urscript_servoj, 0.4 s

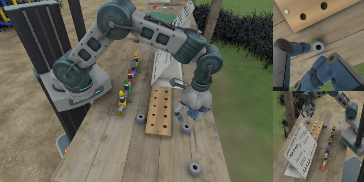R joints -4 -36 39 80 1 62 -23, 579 308 95, 0 -1 -100, 46 89 0, 51, tips 0 -35 158, -23 0 98, 0 35 157, 12 0 135. Torso joints 586. Base. Camera 776 -108 588, -61 46 -65, 61 79 -2
servoj([-0.0702, -0.6337, 0.6741, 1.3879, 0.0155, 1.0798, -0.4023])
rq_move(175)
set_thumb([0.000, -0.035, 0.158])
set_index([-0.023, 0.000, 0.098])
set_middle([0.000, 0.035, 0.157])
set_ring([0.012, 0.000, 0.135])
set_torso([0.586])
set_base([0.000, 0.000, 0.0000])

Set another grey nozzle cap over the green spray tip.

servoj([-0.0689, -0.6346, 0.6730, 1.3908, 0.0123, 1.0762, -0.3999])
rq_move(185)
set_thumb([0.000, -0.031, 0.158])
set_index([0.028, 0.000, 0.156])
set_middle([0.000, 0.032, 0.157])
set_ring([-0.031, 0.000, 0.157])
set_base([0.000, 0.000, -0.0004])
